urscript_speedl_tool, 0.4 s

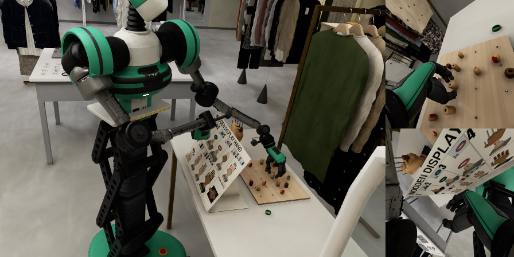R 96 677 1274, -32 12 94, 29 96 -2, 28, tips 15 25 124, 21 69 125, 4 68 125, -12 69 122, -28 71 109. L 489 897 1243, 4 100 -4, -72 6 69, 28, tips 15 -25 124, 24 -68 126, 7 -68 125, -10 -40 66, -21 -39 59. Base. Camera 937, 5 48 88, 100 -10 0

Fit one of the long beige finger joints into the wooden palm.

speedl(in_tool([0.000, 0.000, 0.000, 0.00, 0.00, 0.00]), a=5) # right
rq_move(180) # right
set_thumb([0.000, 0.000, 0.000]) # right
set_index([0.000, 0.000, 0.000]) # right
set_middle([0.000, 0.000, 0.000]) # right
set_ring([0.000, 0.000, 0.000]) # right
set_little([0.000, 0.000, 0.000]) # right
speedl(in_tool([0.000, 0.000, 0.000, 0.00, 0.00, 0.00]), a=5) # left
rq_move(225) # left
set_thumb([0.000, -0.014, 0.000]) # left
set_index([0.000, 0.020, 0.000]) # left
set_middle([0.000, 0.017, 0.000]) # left
set_ring([0.000, 0.000, 0.000]) # left
set_little([0.000, 0.000, 0.000]) # left
set_base([0.000, 0.000, 0.000])
